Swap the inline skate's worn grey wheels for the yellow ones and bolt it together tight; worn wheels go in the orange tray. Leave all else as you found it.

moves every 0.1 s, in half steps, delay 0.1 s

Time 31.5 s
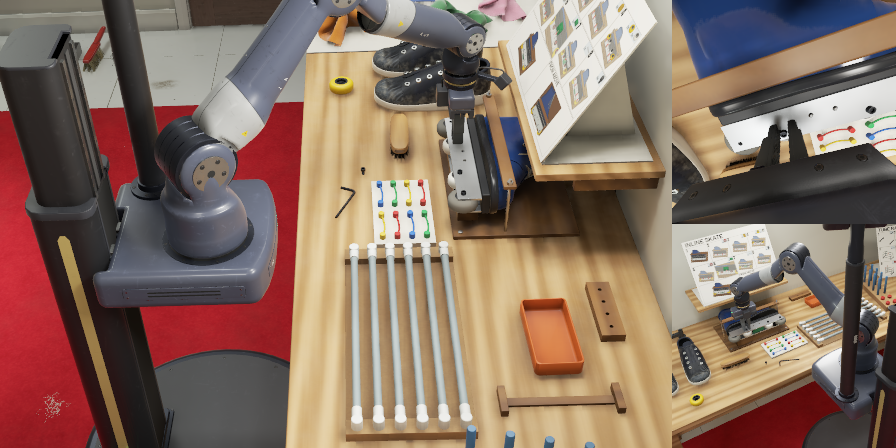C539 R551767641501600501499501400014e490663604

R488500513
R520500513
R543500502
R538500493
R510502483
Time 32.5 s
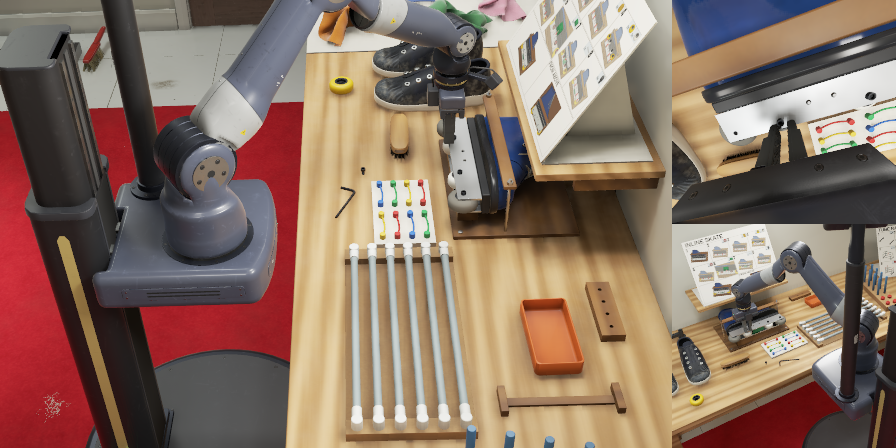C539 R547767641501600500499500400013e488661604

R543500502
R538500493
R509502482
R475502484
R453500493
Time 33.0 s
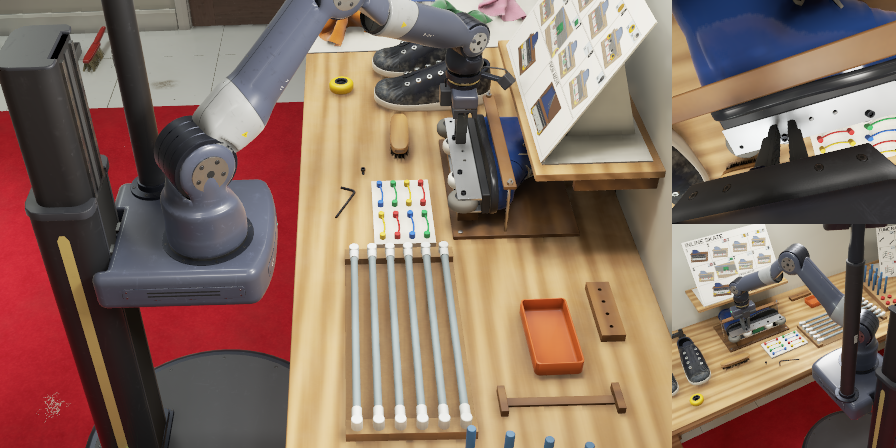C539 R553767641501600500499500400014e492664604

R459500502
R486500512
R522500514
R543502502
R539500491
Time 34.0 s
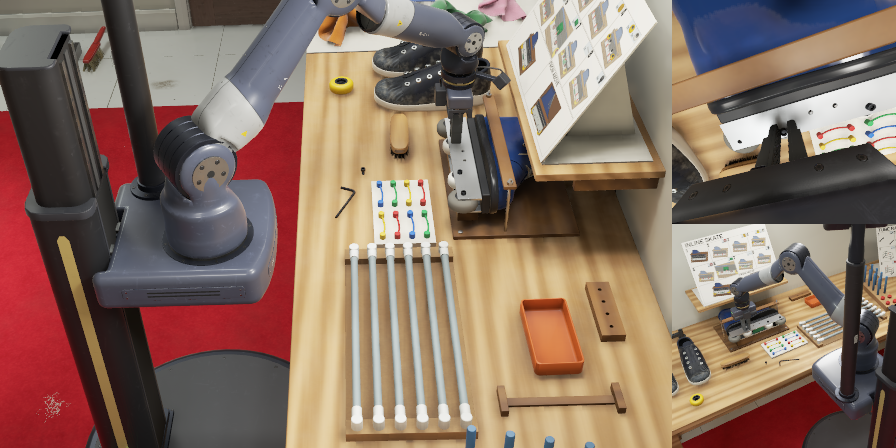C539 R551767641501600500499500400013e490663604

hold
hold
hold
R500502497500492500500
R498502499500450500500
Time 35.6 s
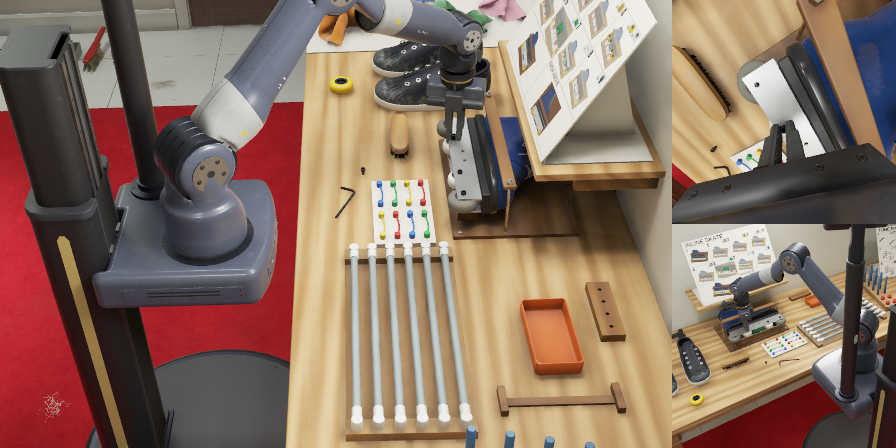C539 R551766641501600499597499477009e490662604

R498492499
R498490499
R497488498
R490480497500508500500
R477474498500522500500
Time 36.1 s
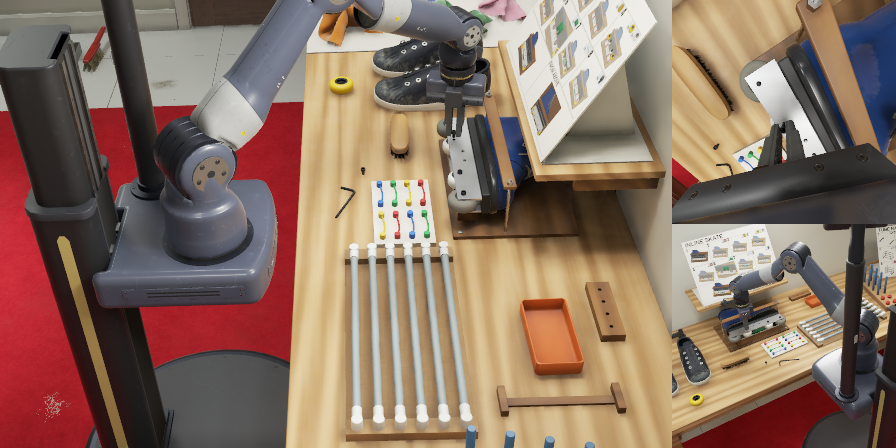C539 R550763641500600499597499476009e489661604

R448482499500552500500
R418494499500582500500
R401500499500600500500
R396506500500608500500
R408516499500610500500
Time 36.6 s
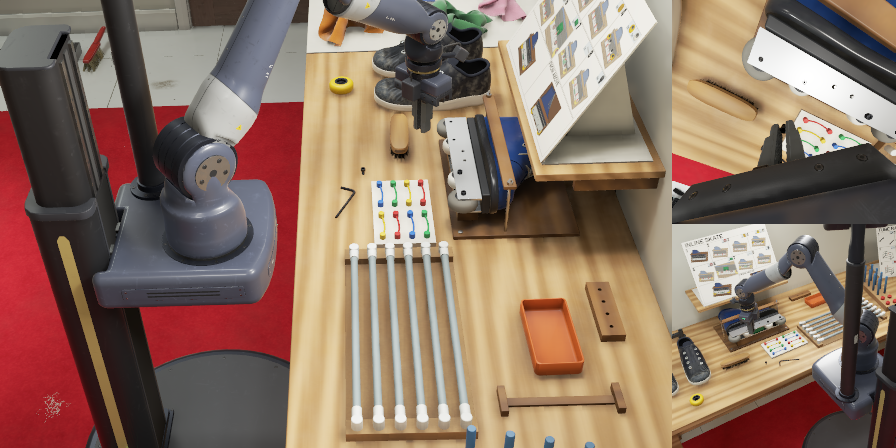C539 R531760642501600500560499420009e478652602

R421530499500602500500
R437552498502572501500
R451572499502534501500
R470582497500514500500
R487578498
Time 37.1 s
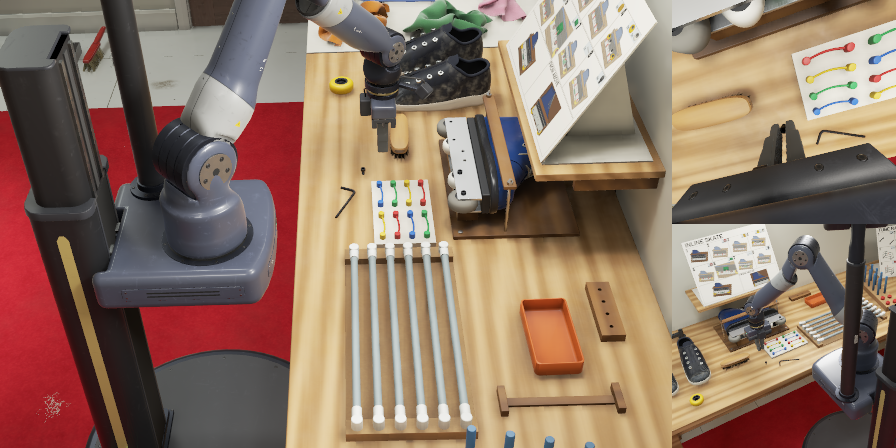C539 R513773642500600500500500400009e473650605

R496558499
R498538499
R498520499
R500512497
hold
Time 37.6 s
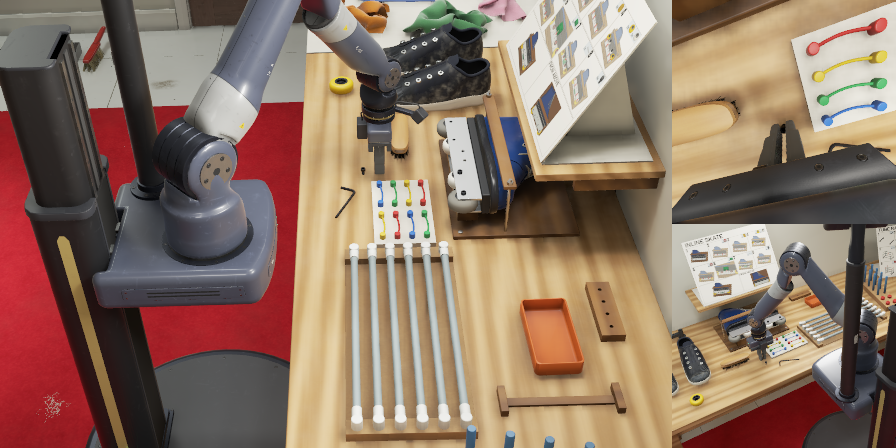C539 R513785642500600500499500400009e478656611

R501504498500500500511
hold
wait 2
R498500499
hold
hold
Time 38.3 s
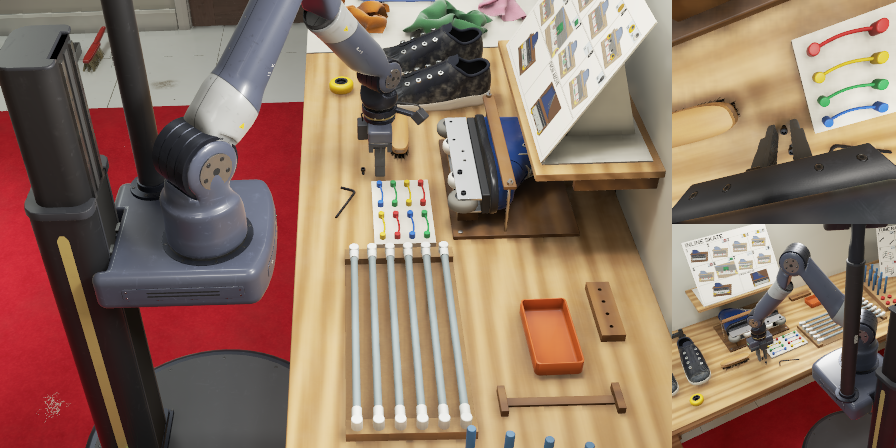C539 R513785642500600500499500400020e478657611

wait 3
R498486499
R500468497
R504446495
R510432490
R522428481500510500500
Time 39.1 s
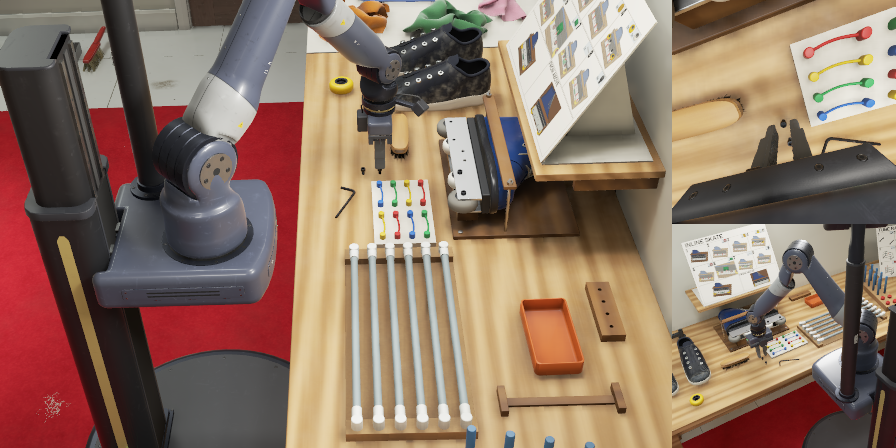C539 R513779641501600500499500400020e475653608

R532438474500526500500
R542452467500558500500
R548466459500586500500
R557480453500600500500
R564490448500602500500
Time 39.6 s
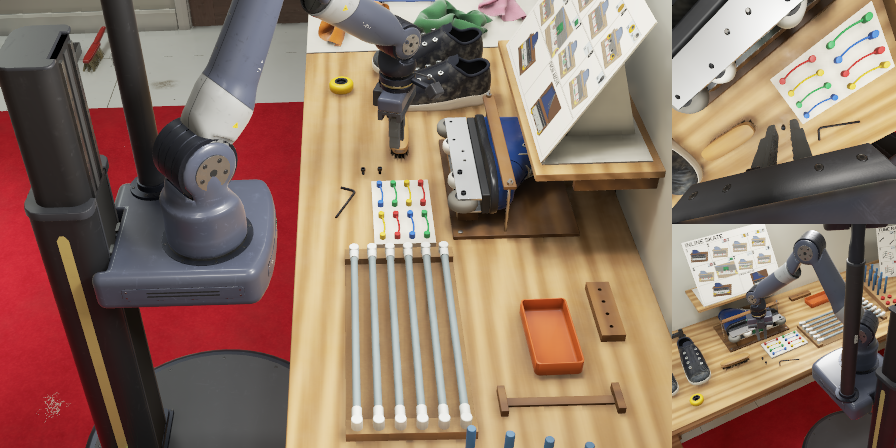C539 R523763634501600500459500409020e473647598

R569498444500602500500
R571500441500602500500
R570500442498598499500
R568502446498594499500
R551510458498572499500
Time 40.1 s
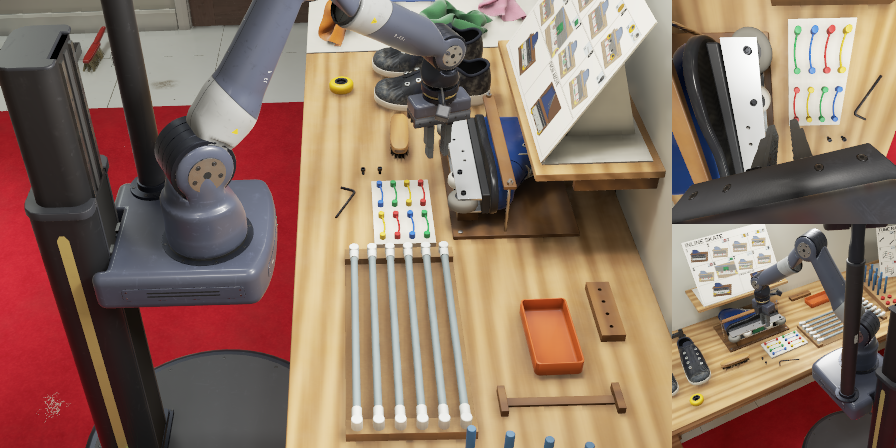C539 R542761619500600500402500482020e482650591

R534518471500550500500
R516524485501526498500
R505526494
R498518499498500499500
hold
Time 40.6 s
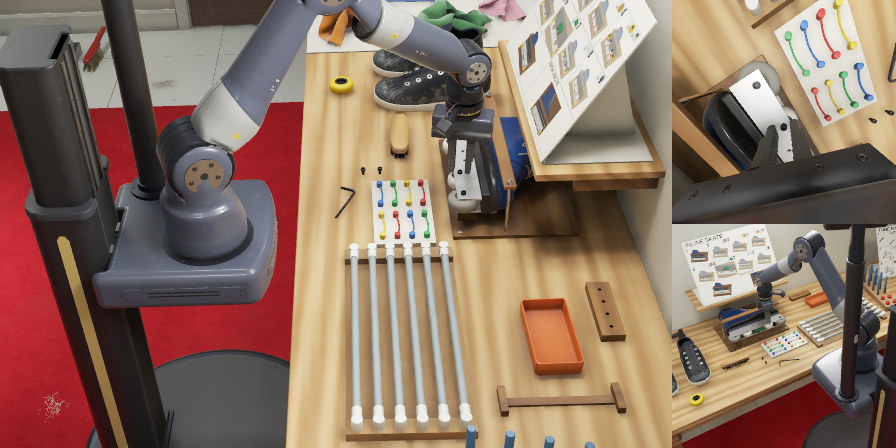C539 R550766612500600501403500523020e489655589

hold
hold
hold
R498500499500500500480
hold
hold
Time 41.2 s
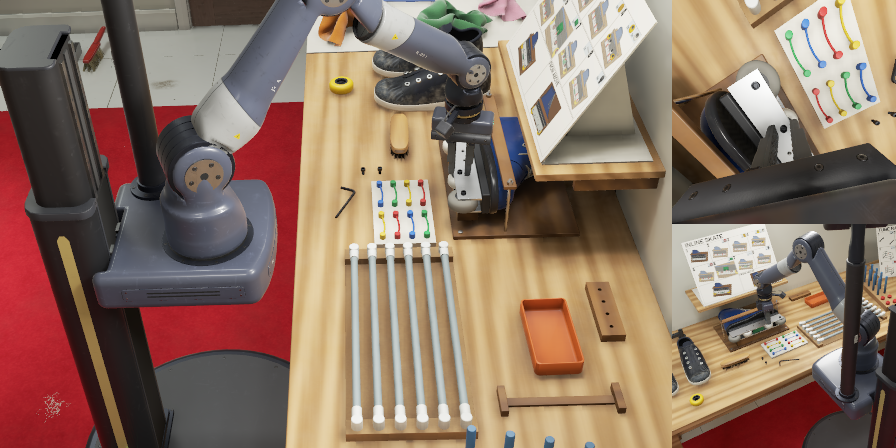C539 R550767612500600500403500523017e489655590

R497502498
hold
hold
R497502498500472500500
R498502499500426500500
R498502499500392500500
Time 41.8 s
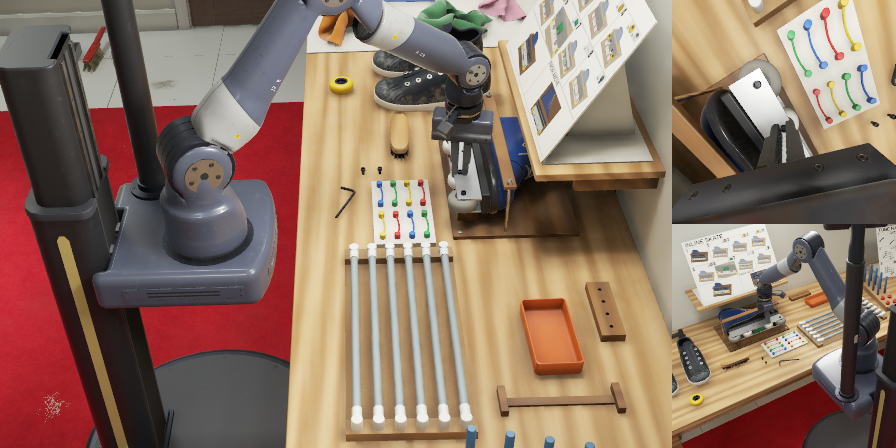C539 R550767612501600500401501515009e489655590

R498502499502382501500
R500502497502382501500
R500502497500380500500
R500502497500380500500
R498502499500382500500
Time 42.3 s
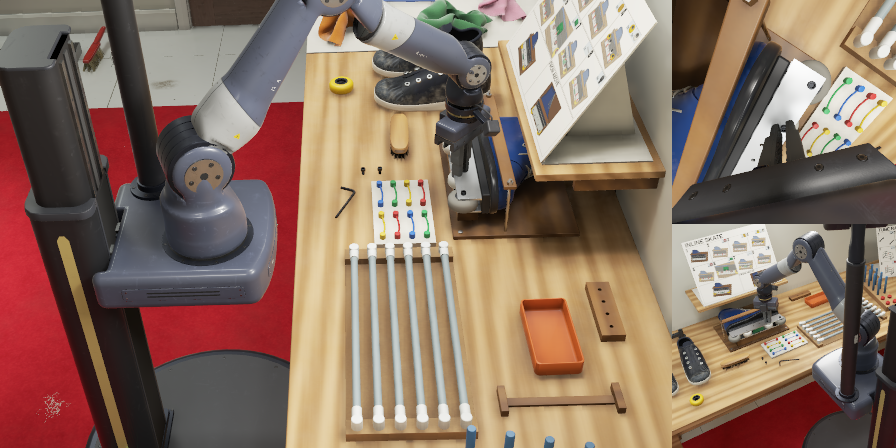C539 R550767612500600500439500421009e489655590

R498502499500408500510
R498502499500456500504
R492502494
R480502487
R478500496
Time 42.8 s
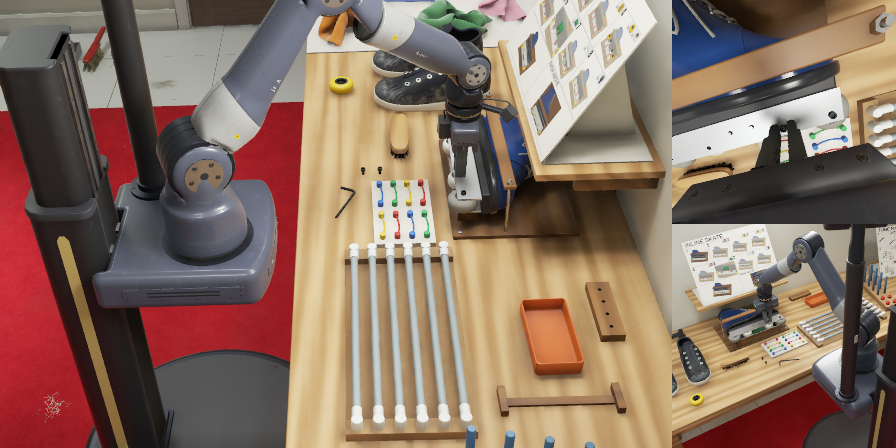C539 R550767612500600500499500400013e489655590

R484502508500500500500
R508500513
R537500510
R547500497
R528502486
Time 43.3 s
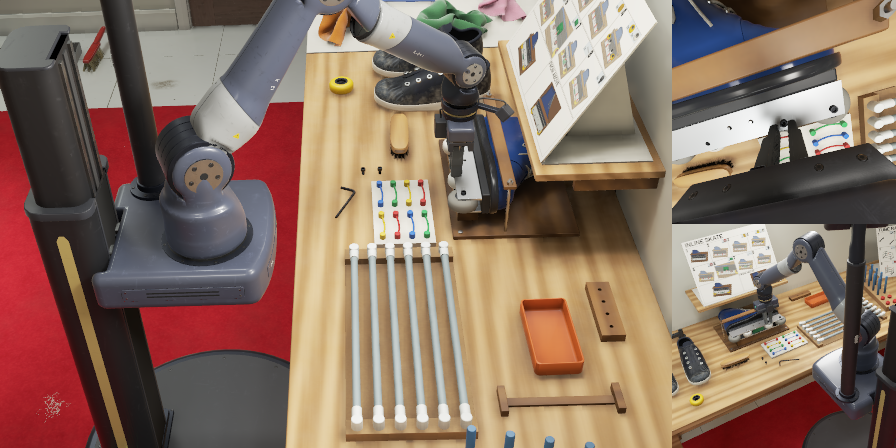C539 R550767613500600500499500400014e489655590

R492502481
R461500489
R450500497
R471500509
R505500514
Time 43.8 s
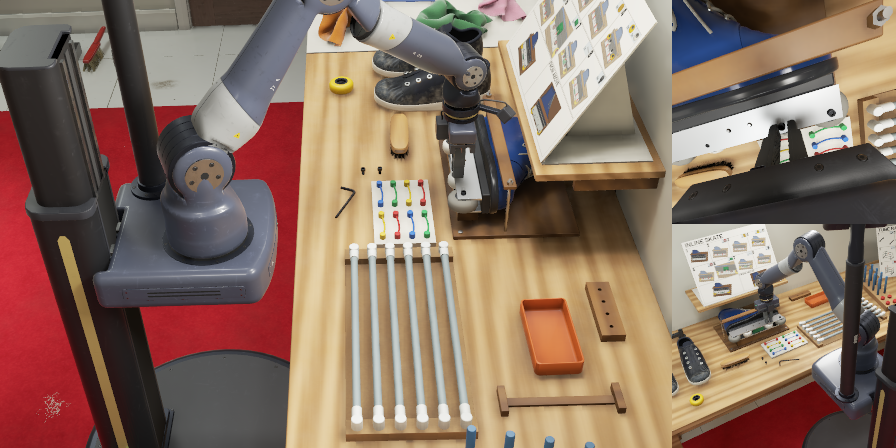C539 R548767612501600501499501400013e487653589

R536502509
R543502499
R524500488
R492500481
R461500486
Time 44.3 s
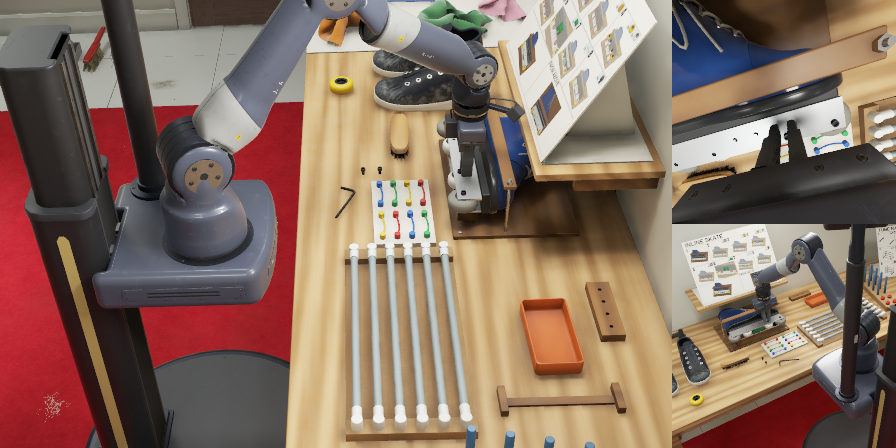C539 R553767612500600500499500400013e491657590

R450500497
R471500509
R505502514
R536502509
R543502499
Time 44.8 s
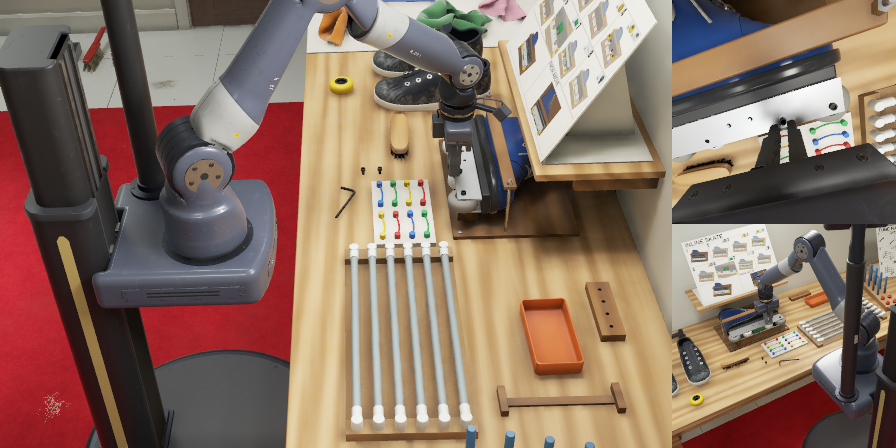C539 R548767613500600500499500400014e488654590

R525502486
R493502482
R461500489
R450500497
R471500509
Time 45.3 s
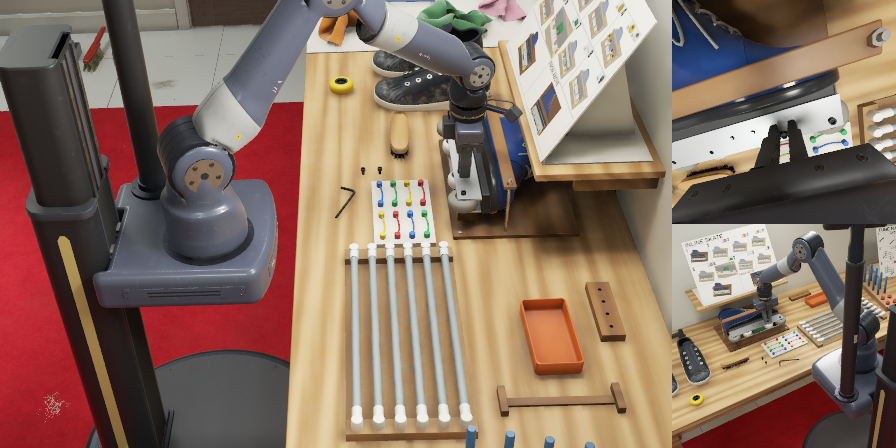C539 R551767612501600501499501400014e489655589

R505502514
R536502509
R544500498
R525500486
R492502481
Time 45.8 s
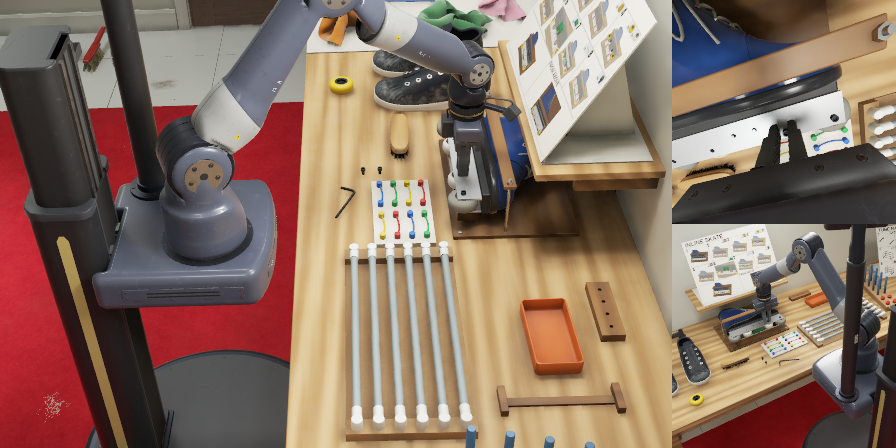C539 R553767613500600500499500400013e490656590

R461500489
R450502497
R468500509
R505502514
R536502509
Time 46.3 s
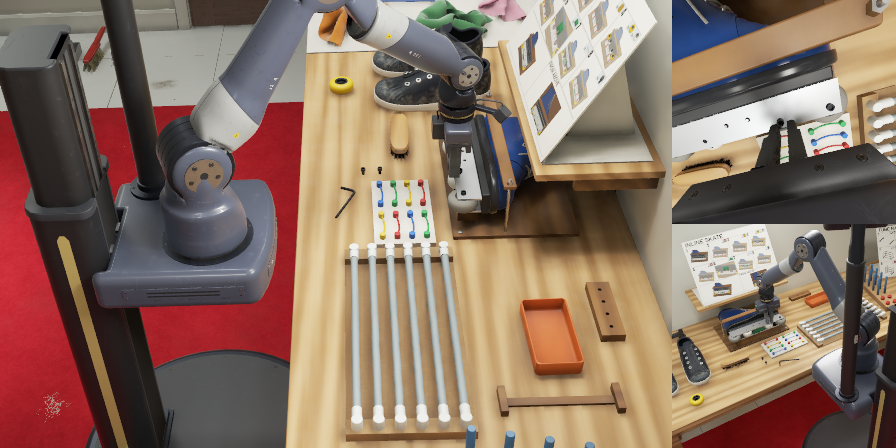C539 R547766612501600501499501400013e487653590

R541502498
R521502486
R496500485
R480500497
R475502504
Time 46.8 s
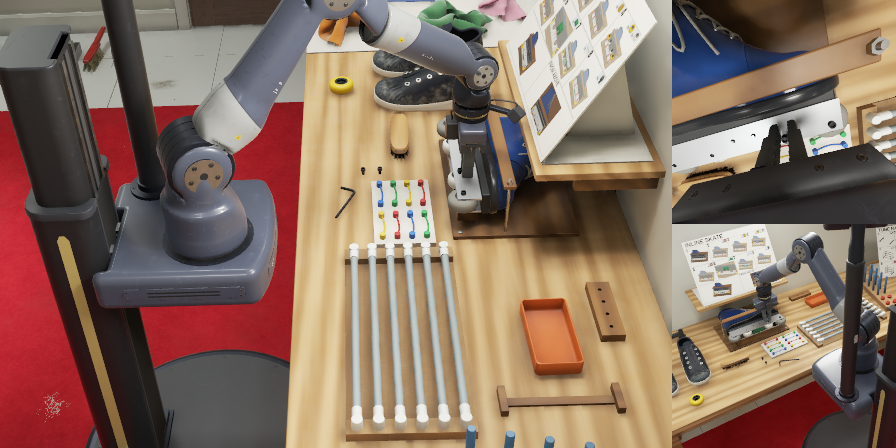C539 R553767611501600500499500400013e490656589

hold
R496500499500500500488
hold
hold
hold
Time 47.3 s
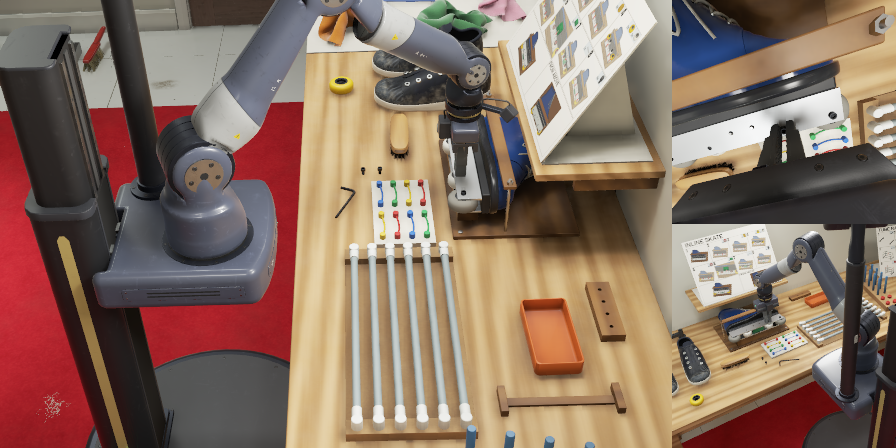C539 R550767612500600500499500400009e489655590

R498500499500474500500
R498500499500426500500
R498500499500392500500
R498500499500384500500
R498498499500382500500
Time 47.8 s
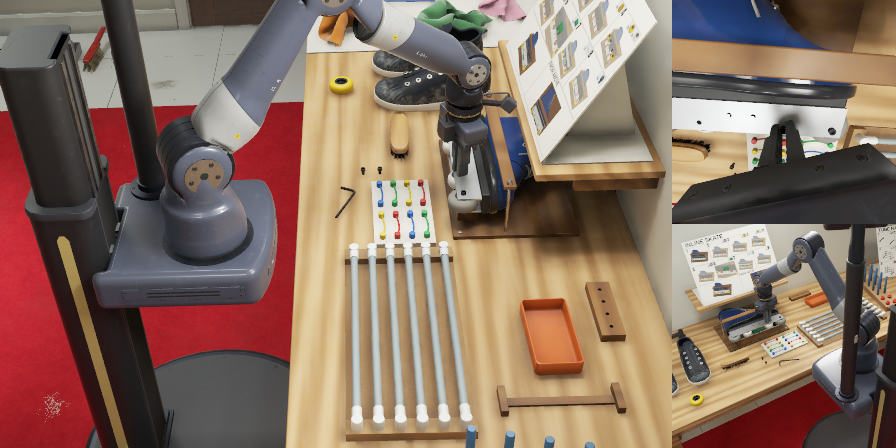C539 R550766612500600500545500411009e489655590

R498498499501384498500
R498498499501408498500
R500500497500458500500
R500500497500490500500
hold
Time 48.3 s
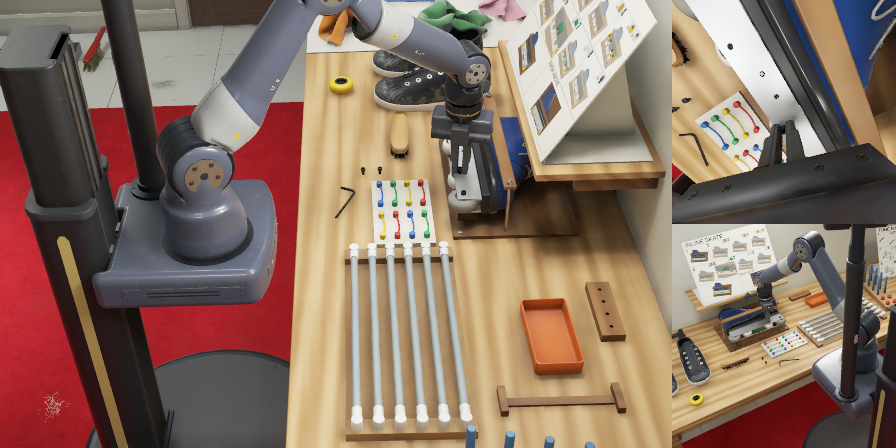C539 R550766612501600500597499476009e489655590

R498502499500500500500
R498502499
hold
hold
R498496499
R498492499
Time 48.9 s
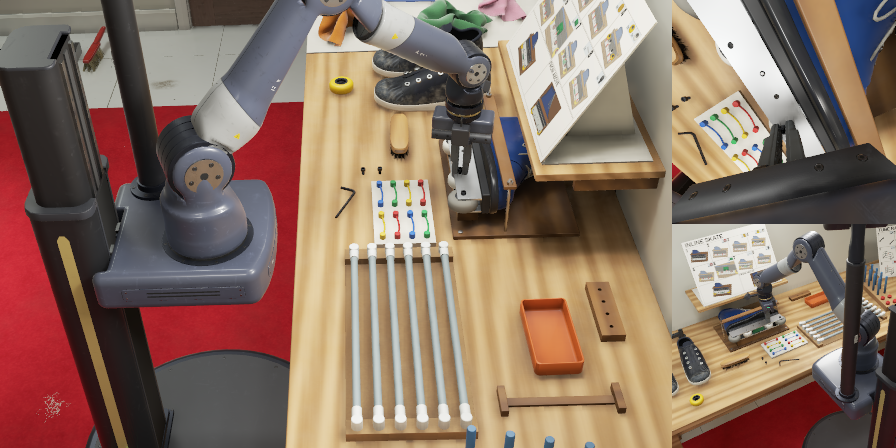C539 R550766612500600500597500477009e489655590

R498490499
R497488500
R492480504500508500500
R483474512500520500500
R461482536500550500500
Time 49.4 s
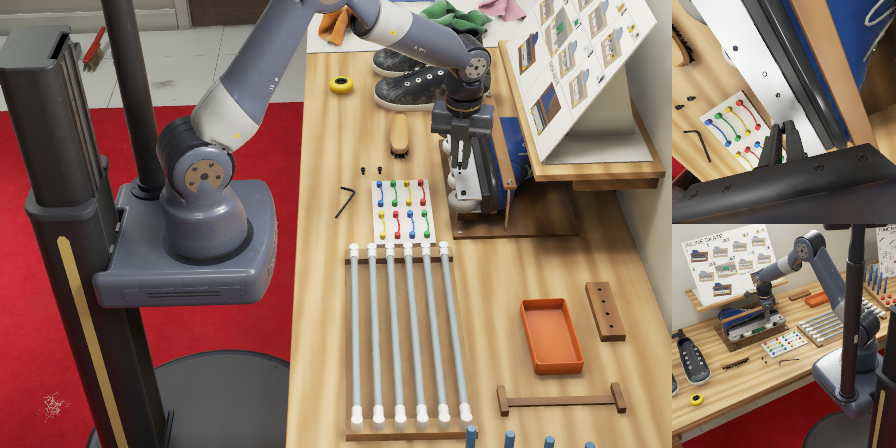C539 R550762613501600500597499474009e487653589

R439496559500578500500
R426502572500594500500
R424504573500604500500
R430514568500608500500
R439530559502604501500
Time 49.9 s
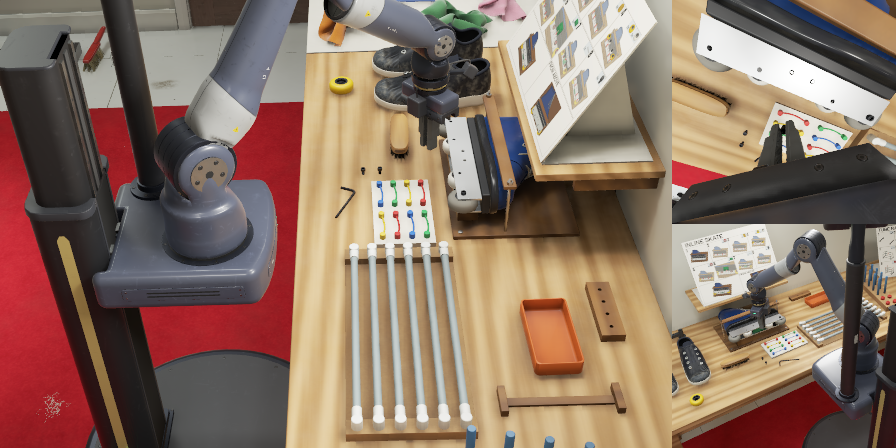C539 R534760628501600499555499416009e478649596

R450554547502574501500
R460572537500542500500
R476580522501518498500
R488576509
R496558502
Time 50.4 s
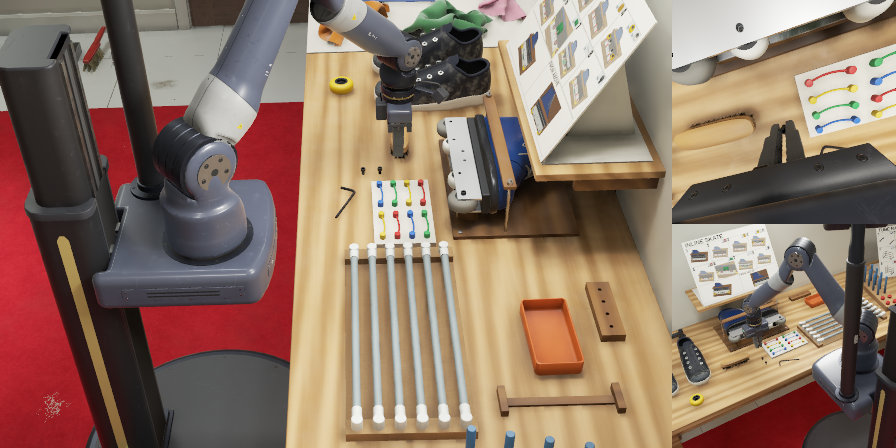C539 R522776641501600499499499400009e478654606

R497538500
R498520499
R500510497
R500504497
R500504497500500500512
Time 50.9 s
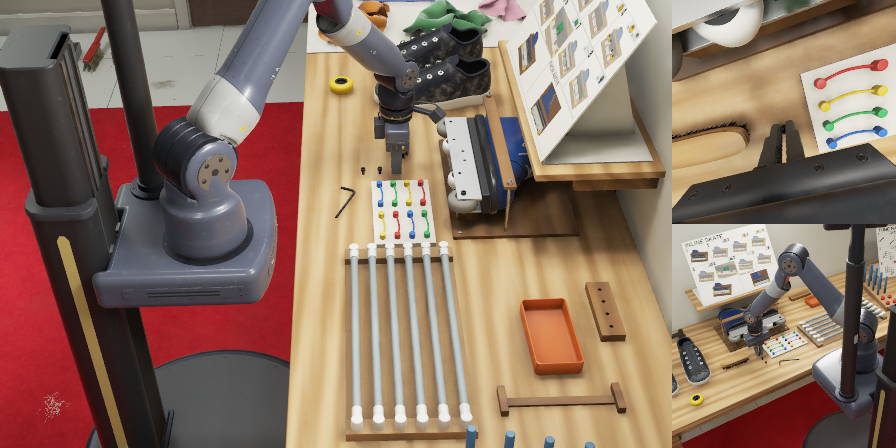C539 R521785641501600500499500400009e482659610

hold
hold
hold
R498500499
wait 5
R498486499
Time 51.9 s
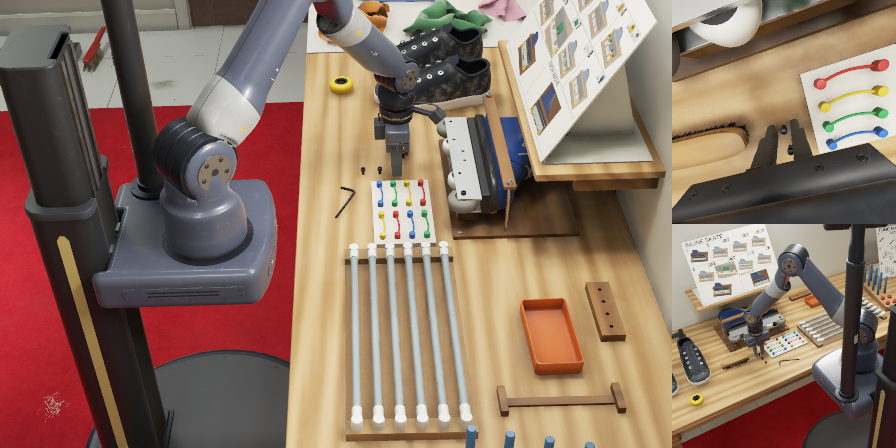C539 R521786641501600500499500400021e482659610

R500466497
R503444492
R508430486500504500497
R516426472500516500500
R524434458500534500500
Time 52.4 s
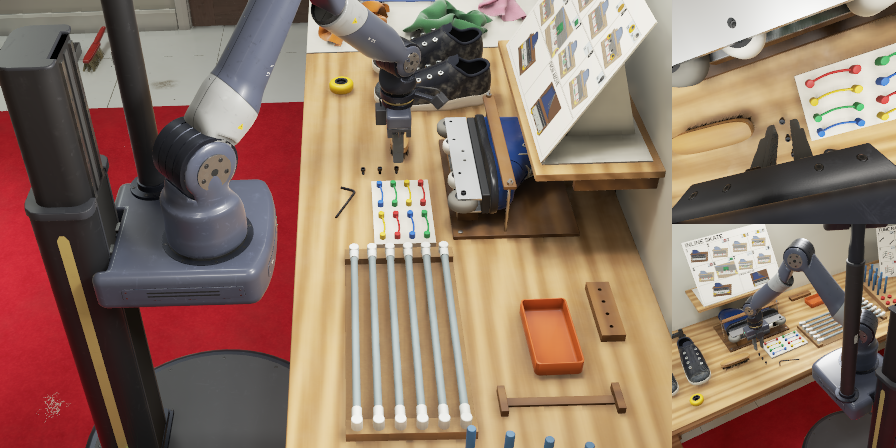C539 R522774640501600500498500400018e478653605

R533450442500564500500
R539468434500590500500
R547482423500602500500
R552492417500600500500
R553500412500600500500
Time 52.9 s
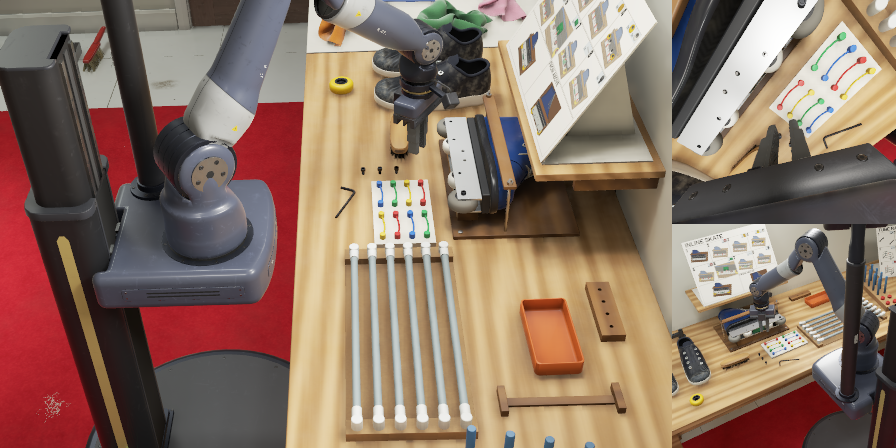C539 R532762624501600500438501422018e477647593

R552502414500596500500
R552502414500594500500
R548502421500588500500
R537510437498568499500
R524518458498546499500
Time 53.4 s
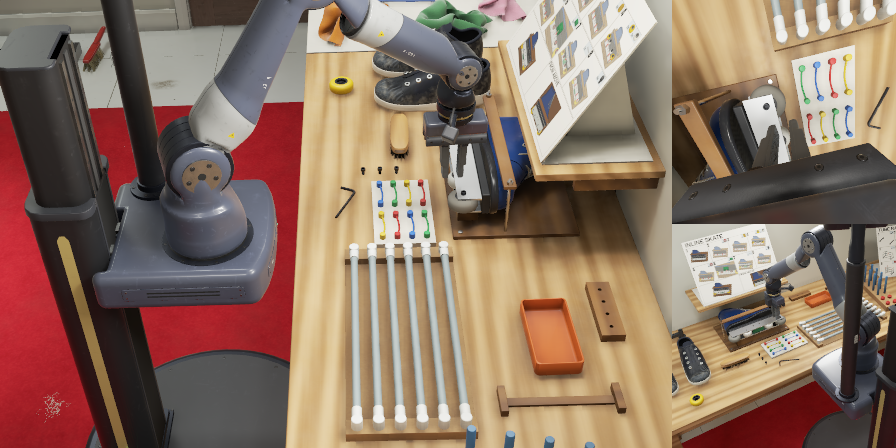C539 R547761601500600501400500501018e484649583

R511524478498524499500
R503526492
R498518499500500500500
R498508499
hold
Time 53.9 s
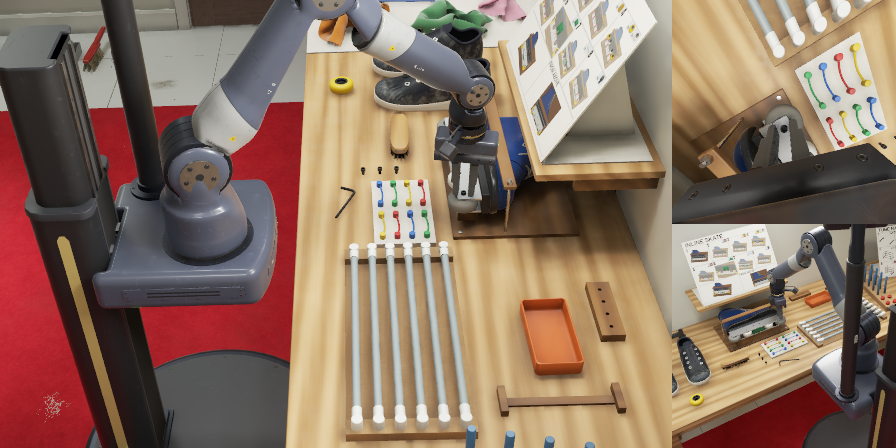C539 R550767595500600500403500523018e488652581

hold
hold
R498500499500500500483
hold
hold
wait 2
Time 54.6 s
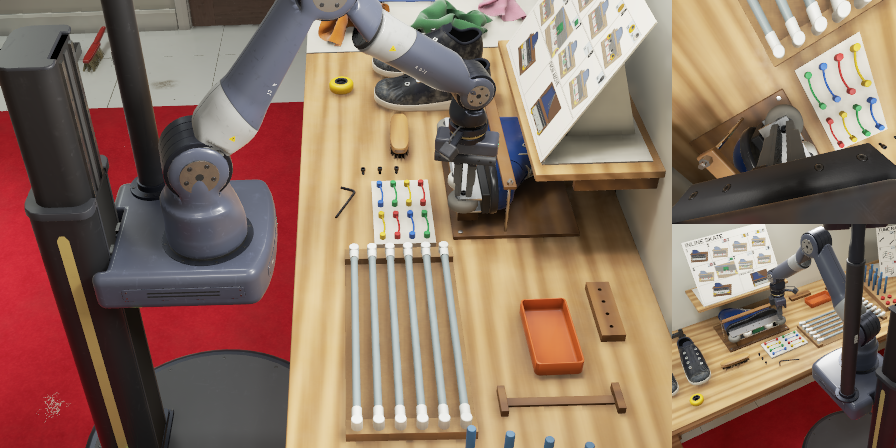C539 R550767595500600500403500523009e489652581

hold
R498500499500474500500
R500500500501426498500
R500500500501392498500
R500500500500382500500
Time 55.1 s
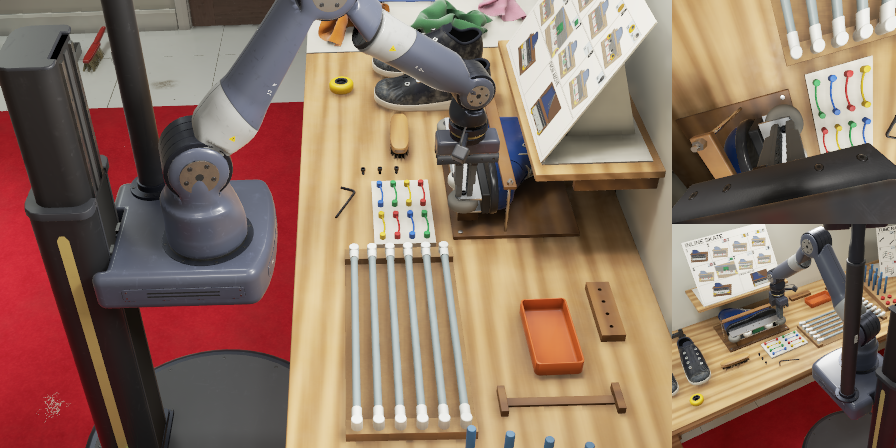C539 R550767595500600500401500486009e489652581

R498500499500384500500
R498500499500382500500
R498500499500380500500
R498500499500380500500
R498500499500408500510
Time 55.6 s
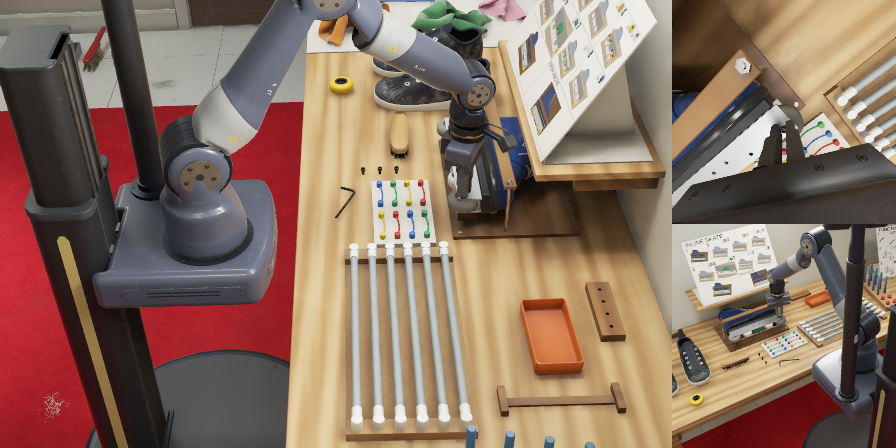C539 R550767595501600500469500405009e489652582

R498500499500456500504
R491500496
R478502489
R478502493
R486502509
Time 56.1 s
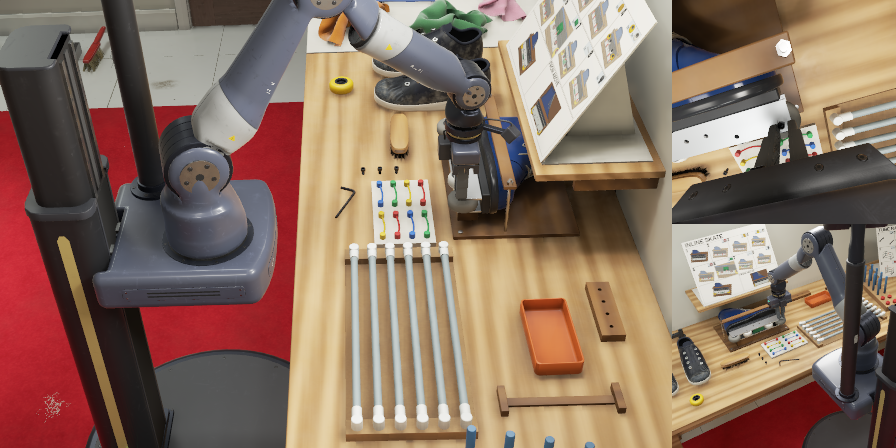C539 R548767595501600500499500400014e487651581

R506502515
R536500509
R544500498
R525502486
R493502482
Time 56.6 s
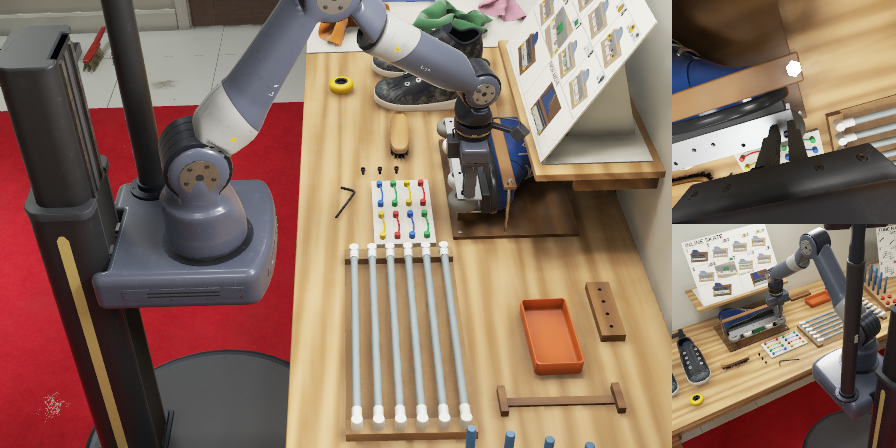C539 R553767596500600499499499400013e490654582

R461502489
R450502500
R468500509
R505500514
R536502509
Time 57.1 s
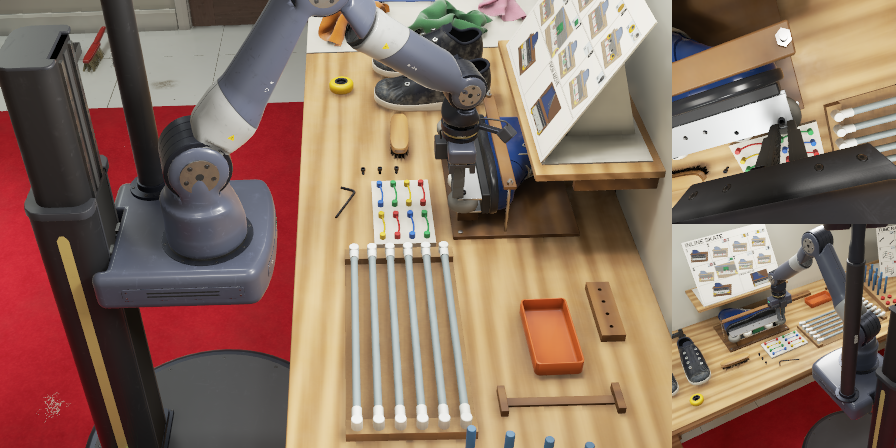C539 R547767596501600500499500400013e487651582

R543502499
R524502488
R493500482
R460500487
R451500499
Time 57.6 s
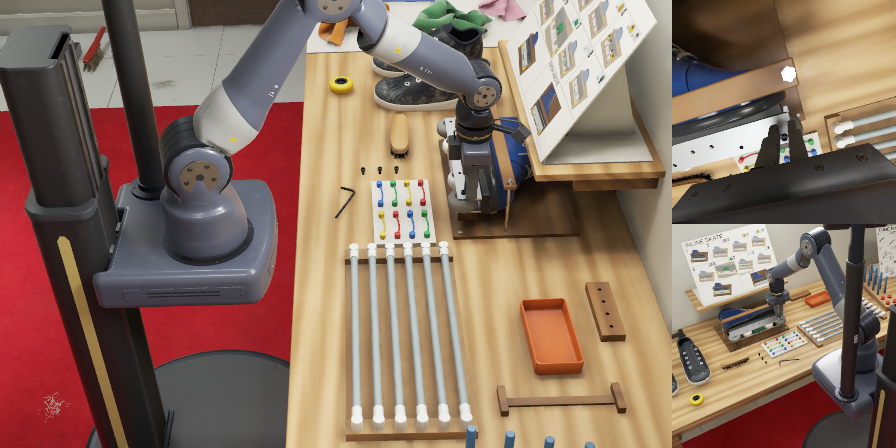C539 R553767595502600500499500400015e490653581

R470500510
R504502515
R536502509
R544500498
R525502486
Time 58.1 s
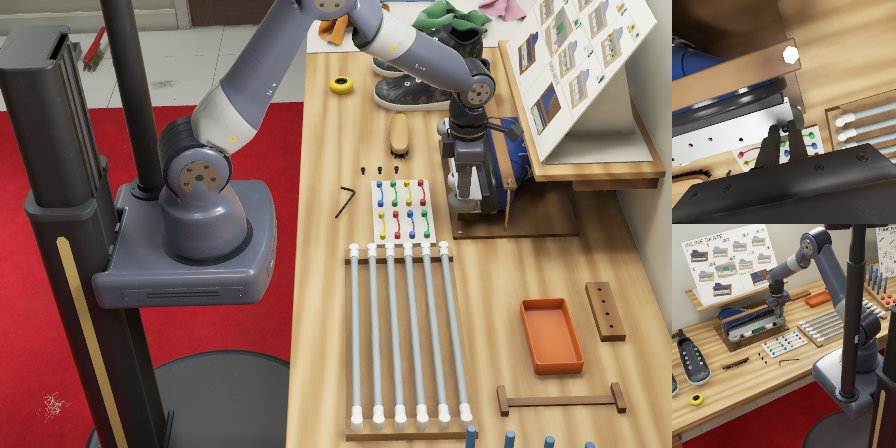C539 R552767596500600499498499400014e489653582

R493502482
R461502489
R451502499
R468500509
R502500514
